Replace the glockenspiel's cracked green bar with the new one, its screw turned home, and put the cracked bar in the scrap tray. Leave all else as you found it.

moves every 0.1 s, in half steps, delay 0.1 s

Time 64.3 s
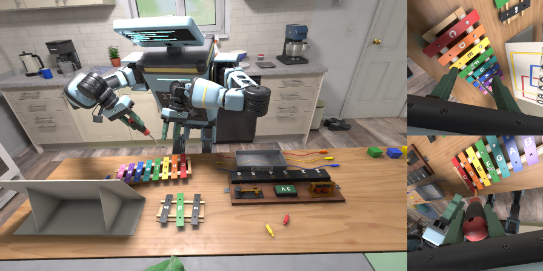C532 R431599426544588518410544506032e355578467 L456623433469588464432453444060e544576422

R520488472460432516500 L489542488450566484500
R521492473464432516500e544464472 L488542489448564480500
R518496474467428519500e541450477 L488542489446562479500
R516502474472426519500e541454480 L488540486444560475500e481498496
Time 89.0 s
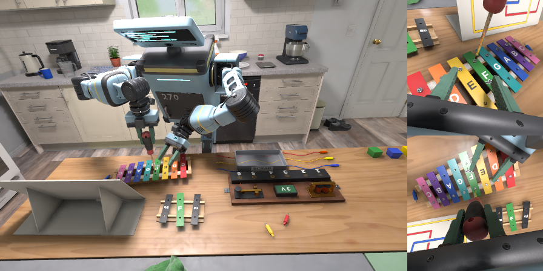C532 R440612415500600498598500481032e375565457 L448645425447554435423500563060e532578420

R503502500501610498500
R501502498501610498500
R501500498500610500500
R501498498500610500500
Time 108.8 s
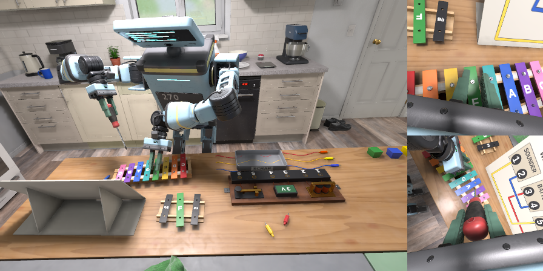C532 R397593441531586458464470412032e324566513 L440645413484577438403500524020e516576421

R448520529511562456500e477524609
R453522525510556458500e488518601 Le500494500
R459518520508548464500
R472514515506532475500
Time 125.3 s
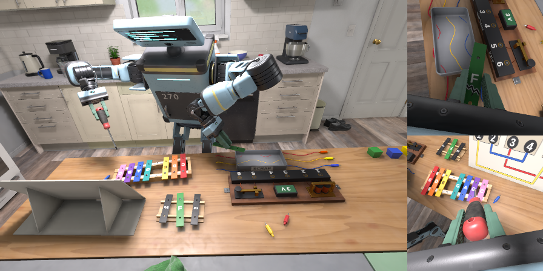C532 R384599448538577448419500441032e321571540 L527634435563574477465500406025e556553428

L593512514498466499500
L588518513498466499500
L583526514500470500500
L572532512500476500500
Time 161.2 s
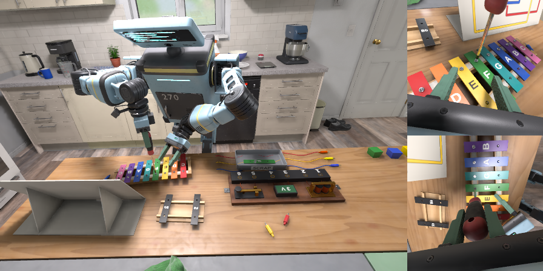C532 R440612414502600500470500595032e374560457 L449646425447554435423500564060e530575420

hold
R500502500500484500500
R500502500500462500500
R501500498500432500500
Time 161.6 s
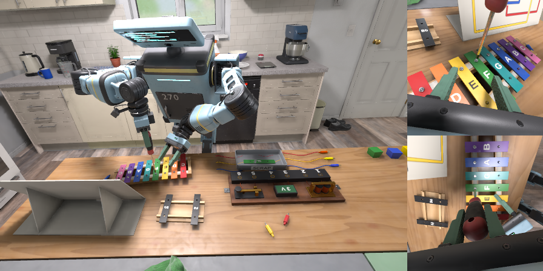C532 R440612414502600500461500592032e374561457 L449646425447554435423500564060e530575420

R501500498500406500500
R501502498499392502500
R501502498497390500500
R501500498500392500500
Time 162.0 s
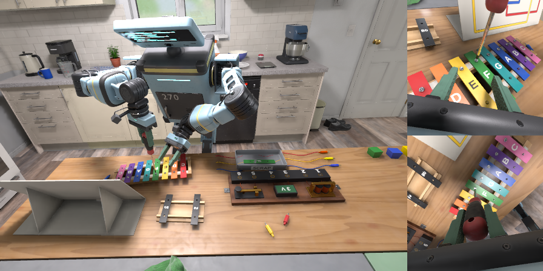C532 R440612414501600501411500545032e375563457 L449646425447554435423500564060e530575420

R503500500500392500500
R503502500500390500500
R502502501500390500500
R502502501500390500500e503498500
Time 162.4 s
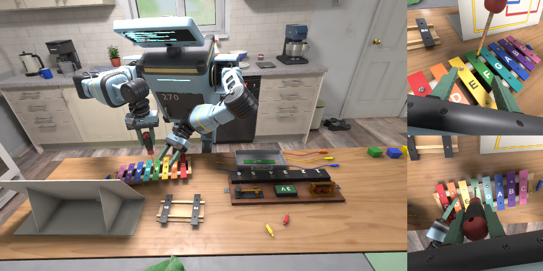C532 R441612414500600502403501476032e376564456 L449646425447554435423500564060e530575420

R502502501499390502500
R502500501499390502500
R500502503500390500500
R500500503500390500500
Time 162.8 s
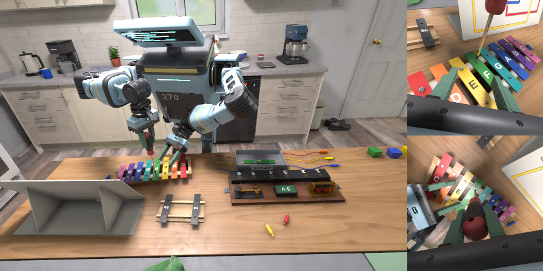C532 R441613414498600501461500408032e377565456 L449646425447554435423500564060e530575420

R500500503500392500500
R502500501500392500500
R499502502500390500500
R499502502500390500500
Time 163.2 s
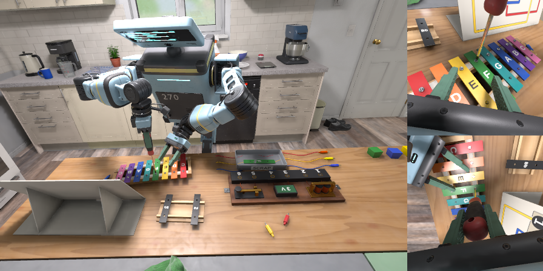C532 R441613415498600500540500409032e376566456 L449646425447554435423500564060e530575420

R499500502499390502500
R499500502499390502500
R499500502502390501500
R499500502502390501500e496498502
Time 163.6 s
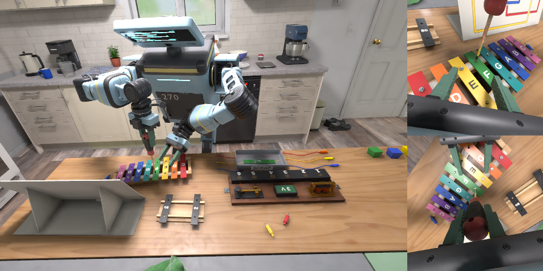C532 R441613415499600498595500467032e376567456 L449646425447554435423500564060e530575420

R498498499500396500500
R498498499500420500500
R498502499500448500500
R500508500500472500500
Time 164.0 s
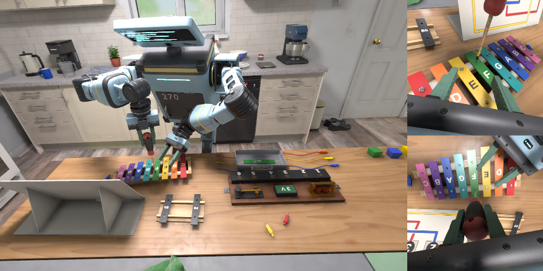C532 R440613415500600498594500533032e375567457 L449646425447554435423500564060e530575420

R500514500500494500500
R500510500500520500500
R500510500500542500500
R500510500500572500500
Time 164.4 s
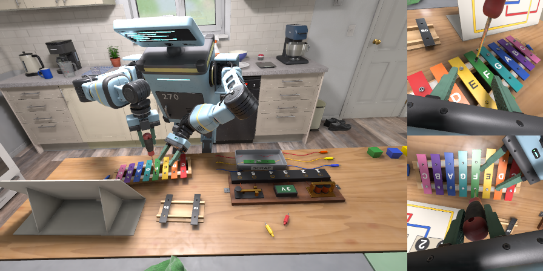C532 R441614415500600498595500531032e375568457 L449646425447554435423500564060e530575420

R502508501500598500500
R503508500500612500500
R501510498500614500500
R500510497501612498500
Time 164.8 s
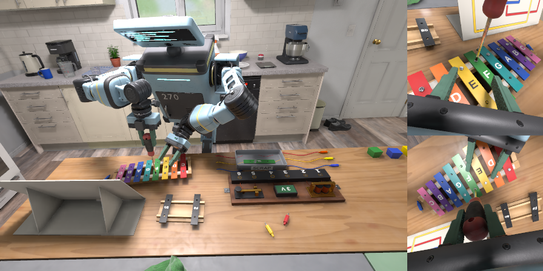C532 R441614415499600498592501461032e376567456 L449646425447554435423500564060e530575420

R500510497501612498500
R501510498500614500500e503494500
R501510498500614500500
R500510497500612500500
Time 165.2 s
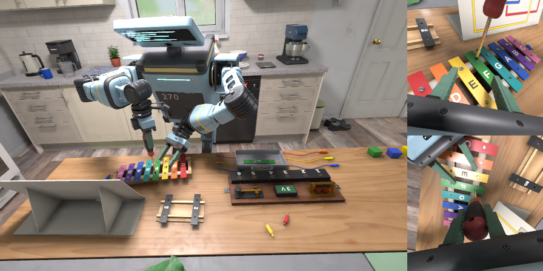C532 R441614415498600499534500406032e377566456 L449646425447554435423500564060e530575420

R500510497501612498500
R498510499501614498500
R498510499500614500500
R498510499500614500500
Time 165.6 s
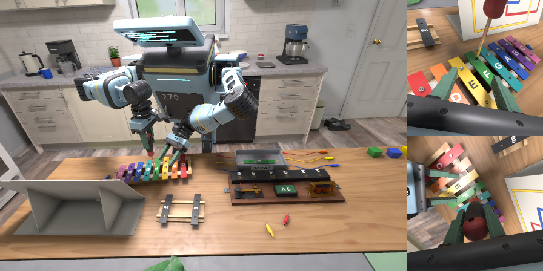C532 R441614414499600501463500407032e377566456 L449646425447554435423500564060e530575420

R498510499501614498500
R498510499501612498500
R498510499501612498500
R499510502500614500500
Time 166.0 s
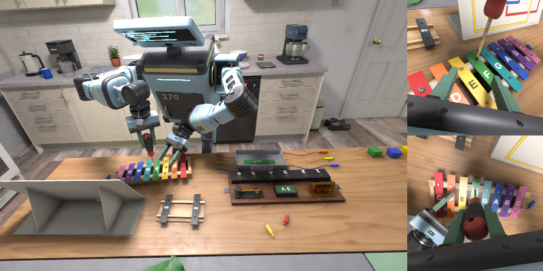C532 R440614414500600502407501464032e376566456 L449646425447554435423500564060e530575420

R499510502500614500500
R499510502501612498500e493494503
R497510500501612498500
R499510502501614498500
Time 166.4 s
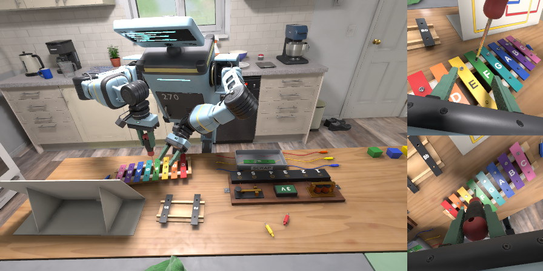C532 R440614414502600501415501553032e375564457 L449646425447554435423500564060e530575420

R499510502500610500500
R500510500500586500500
R500508500500558500500
R500498500500522500500
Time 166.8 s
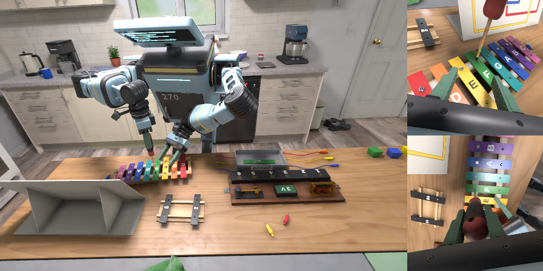C532 R440614415502600500469501595032e374563457 L449646425447554435423500564060e530575420

R500488500500496500500
R500486500500490500500
hold
hold
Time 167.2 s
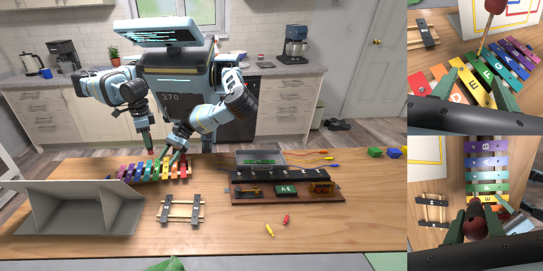C532 R440612414502600500470501595032e374562457 L449646425447554435423500564060e530575420

hold
R500500500500482500500
R501500498500460500500
R501502498500432500500
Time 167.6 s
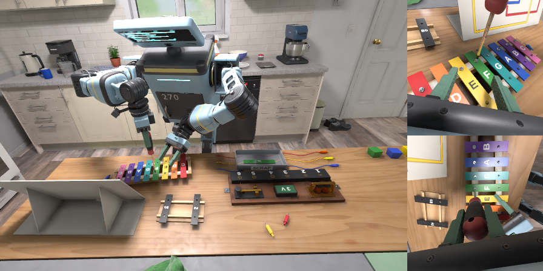C532 R440612415502600500461501592032e374563457 L449646425447554435423500564060e530575420

R501502498500406500500
R500500497500394500500
R501500498500392500500
R503502500499390502500
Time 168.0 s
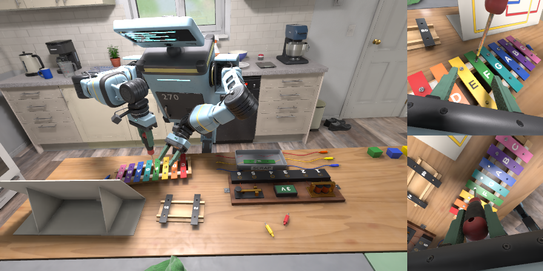C532 R440612414502600501416501554032e375564457 L449646425447554435423500564060e530575420

R503502500499390502500
R501500498500390500500
R503500500500390500500
R502502501500390500500
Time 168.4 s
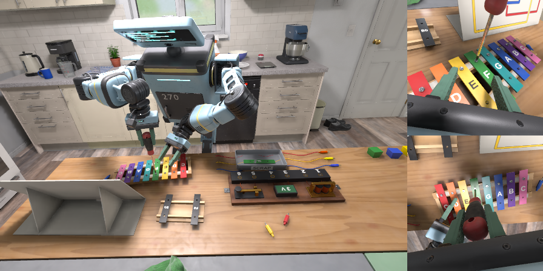C532 R441613414500600502406501466032e377566456 L449646425447554435423500564060e530575420

R502502501500390500500
R502502501500390500500e499494502
R502500501500390500500
R499500502500390500500
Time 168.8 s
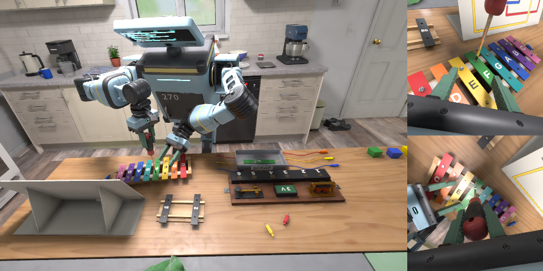C532 R441613414498600501461501408032e377565456 L449646425447554435423500564060e530575420

R500500503500390500500
R500500503500390500500
R500502503500390500500
R499502502500392500500
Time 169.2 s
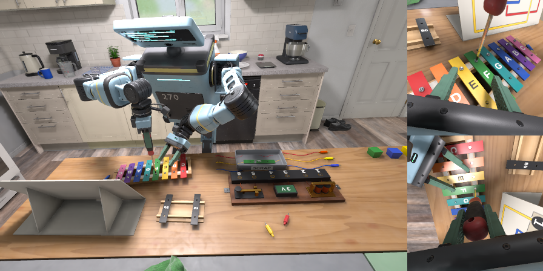C532 R441613415498600500541501409032e377567456 L449646425447554435423500564060e530575420

R497500500499392502500
R497498500499390502500
R499500502500390500500
R499500502500390500500
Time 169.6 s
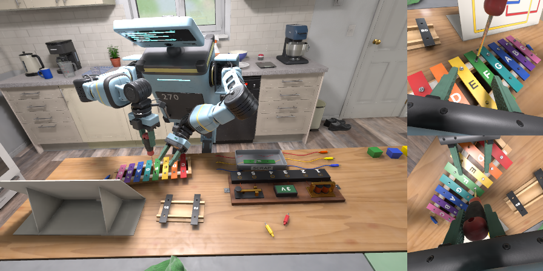C532 R441613415498600498591501458032e376567456 L449646425447554435423500564060e530575420

R500500500500394500500
R498500499500418500500
R498502499500448500500
R500508500499474502500
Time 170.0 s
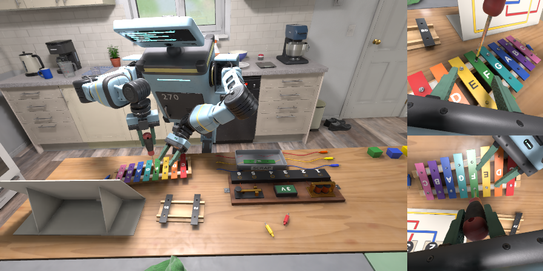C532 R440613415501600498594500534032e375568457 L449646425447554435423500564060e530575420

R500514500499494502500
R500510500500518500500
R500510500500544500500
R501510498500574500500
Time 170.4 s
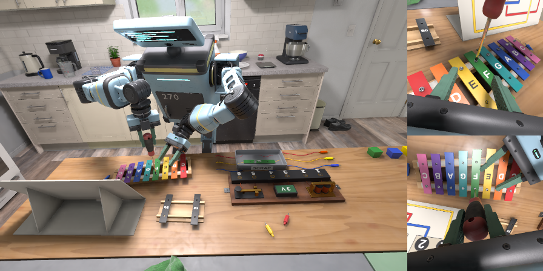C532 R441614415500600498593501536032e375569456 L449646425447554435423500564060e530575420

R501508498501598498500
R501508498501610498500e503496500
R501508498500612500500
R501510498500614500500
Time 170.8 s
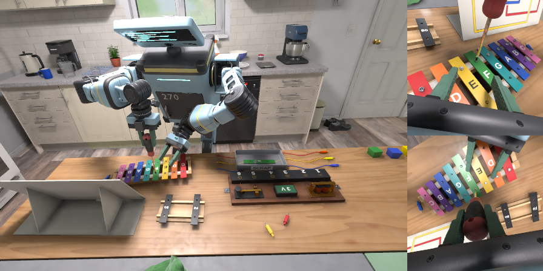C532 R441614415499600499592500462032e376568456 L449646425447554435423500564060e530575420

R501510498500614500500
R501510498500612500500
R500510497500612500500
R500510497501614498500
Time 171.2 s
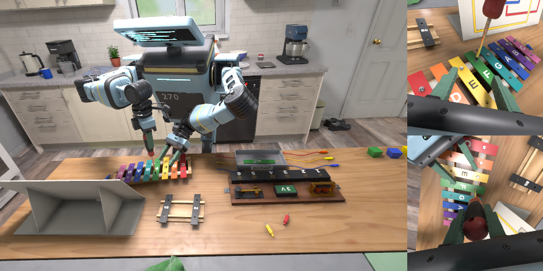C532 R441614415498600499544501410032e377567456 L449646425447554435423500564060e530575420

R500510497501614498500
R498510499500612500500
R498510499500612500500
R498510499501614498500
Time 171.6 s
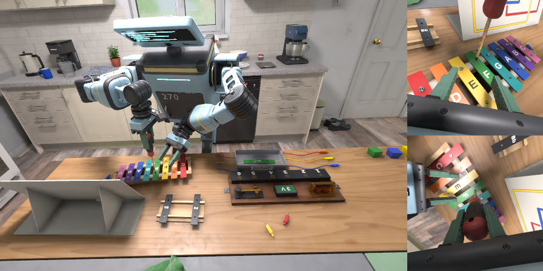C532 R441614414498600501454500411032e377568456 L449646425447554435423500564060e530575420

R498510499501614498500
R498510499501612498500e493496503
R498510499501612498500
R500510500500614500500
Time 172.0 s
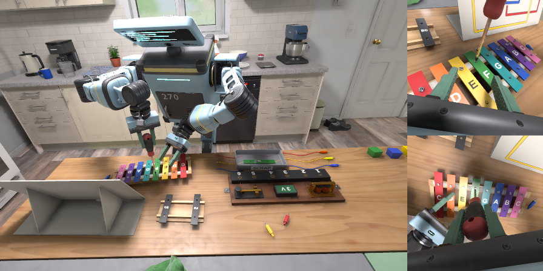C532 R440614414500600502404501474032e376566456 L449646425447554435423500564060e530575420

R499510502500614500500
R499510502501612498500
R499510502501612498500
R499510502500614500500
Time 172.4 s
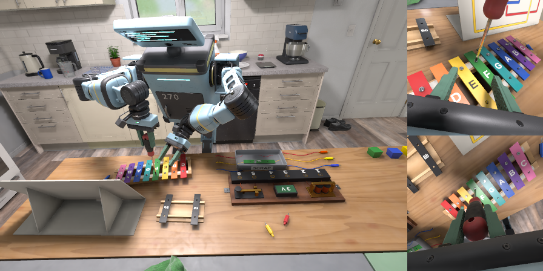C532 R440614414501600501410501544032e375566456 L449646425447554435423500564060e530575420

R500510500500610500500
R500510500501586498500
R500508500500558500500
R500498500500522500500
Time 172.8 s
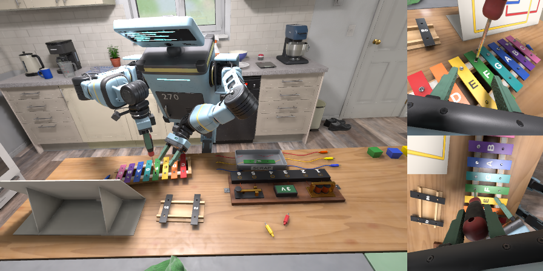C532 R440614414502600500469500595032e374565457 L449646425447554435423500564060e530575420

R500488500500494500500
R500486500
hold
hold
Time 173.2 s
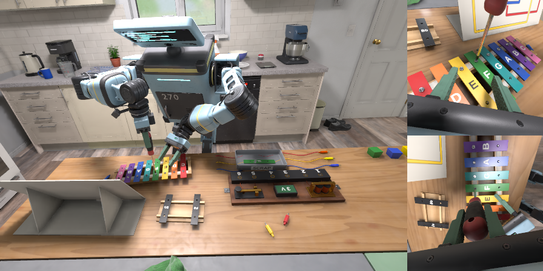C532 R440613414502600500470500595032e374565457 L449646425447554435423500564060e530575420

hold
R501500498500482500500
R501500498500460500500
R501500498500430500500
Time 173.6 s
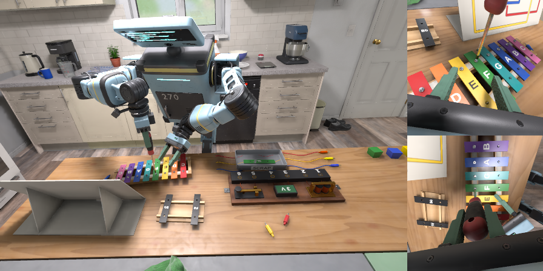C532 R440612414502600500465500594032e375565457 L449646425447554435423500564060e530575420

R501500498500404500500
R501502498500394500500
R501502498500392500500
R501502498500390500500
